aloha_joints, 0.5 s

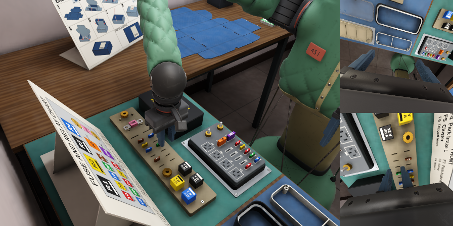R joints 117 34 -121 106 -72 70 -26, 750 -108 74, 0 0 -100, 100 -2 0, 24. L joints 116 60 -92 120 -69 101 -118, 615 282 279, 0 0 -100, 0 -100 0, 110. Torso joints 466. Camera 1098 323 686, -47 -57 -68, -79 61 3
[2.024, 1.049, -1.608, 2.091, -1.201, 1.761, -2.067, 1.00, 2.045, 0.586, -2.118, 1.853, -1.254, 1.216, -0.446, 0.22, 0.466]

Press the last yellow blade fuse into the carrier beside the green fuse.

[2.024, 1.050, -1.608, 2.091, -1.201, 1.762, -2.068, 1.00, 2.005, 0.633, -2.147, 1.779, -1.284, 1.212, -0.554, 0.22, 0.465]
